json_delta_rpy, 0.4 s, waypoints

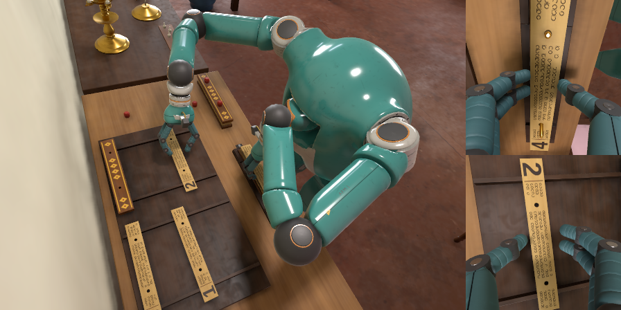R 495 -104 61, 19 37 -91, 98 -8 17, 41, tips 0 -30 145, 12 29 146, -12 29 146. L 285 53 48, 0 0 -100, -100 2 0, 33, tips 0 26 145, 12 -24 146, -12 -24 146. Base. Camera 644 445 793, -33 -51 -80, -91 41 11

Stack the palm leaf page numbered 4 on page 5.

{"right": {"thumb": {"thumb_x": 0.0, "thumb_y": 0.4, "thumb_z": 0.0}, "index": {"index_x": 0.0, "index_y": 0.1, "index_z": 0.0}, "middle": {"middle_x": 0.0, "middle_y": 0.1, "middle_z": -0.1}}, "left": {"position": {"x": 0.0, "y": -0.1, "z": -3.6}, "grip": 0.15, "thumb": {"thumb_x": 0.0, "thumb_y": -3.5, "thumb_z": -0.9}, "index": {"index_x": 0.0, "index_y": 2.9, "index_z": -0.6}, "middle": {"middle_x": 0.0, "middle_y": 2.7, "middle_z": -0.6}}, "base": {"forward": 0.0, "left": -0.1, "turn_left": 0.0}}
